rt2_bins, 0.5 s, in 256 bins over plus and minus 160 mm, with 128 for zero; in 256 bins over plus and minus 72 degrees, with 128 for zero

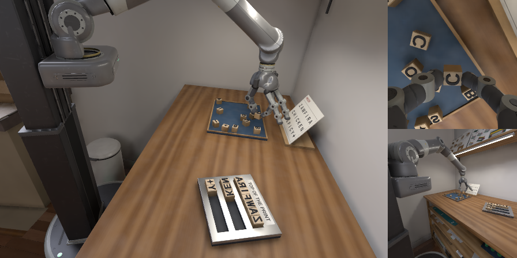R 741 -65 79, 3 -5 -100, 50 -86 6, 22, tips 0 -24 176, 30 113 166, 0 22 178, -30 113 166. Base. Camera 282 -809 484, 19 83 -53, 98 -20 5

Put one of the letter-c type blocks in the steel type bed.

0 85 63 139 127 128 148 242 128 128 128 128 128 128 128 128 128 128 128 128 128 128 128
